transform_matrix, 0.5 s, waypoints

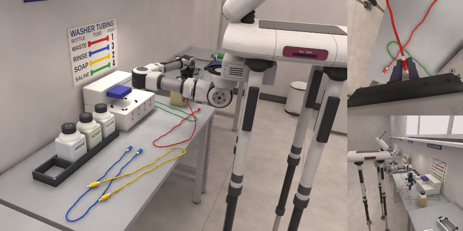R 457 -349 130, 0 0 -100, 85 53 0, 16. Base. Camera 157 1217 823, 20 -87 -45, -97 -25 4
matrix: -0.526 0.851 0.004 0.457 0.851 0.526 0.001 -0.349 -0.002 0.004 -1.000 0.130; gripper: 0.016
base: 0.000 0.000 0.000

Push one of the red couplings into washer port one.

matrix: -0.907 0.421 0.001 0.593 0.421 0.907 -0.001 -0.205 -0.001 -0.001 -1.000 0.131; gripper: 0.000
